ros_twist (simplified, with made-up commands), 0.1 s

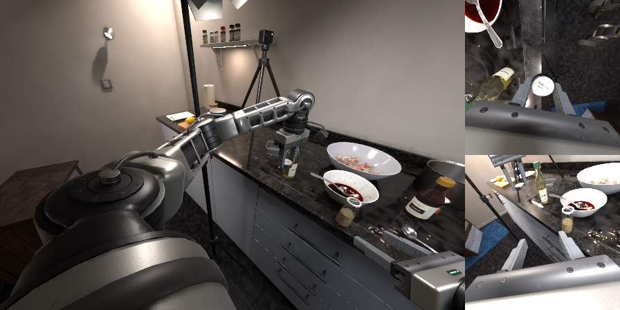R 448 48 142, 38 81 -44, 90 -43 0, 63. L 513 338 160, 0 0 -100, -100 7 0, 43. Base. Head 55 32. Camera 91 73 474, 49 69 -53, 82 -57 0

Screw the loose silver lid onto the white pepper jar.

right_twist: {linear: {x: 0.041, y: 0.008, z: -0.031}, angular: {x: 0.07, y: -0.05, z: -0.09}}
right_gripper: {position: 0.063}
left_twist: {linear: {x: 0.024, y: -0.053, z: 0.000}, angular: {x: 0.00, y: 0.00, z: -0.09}}
left_gripper: {position: 0.038}
cmd_vel: {linear: {x: 0.000, y: 0.000}, angular: {z: 0.00}}
head: {pan: 0.00, tilt: 0.00}
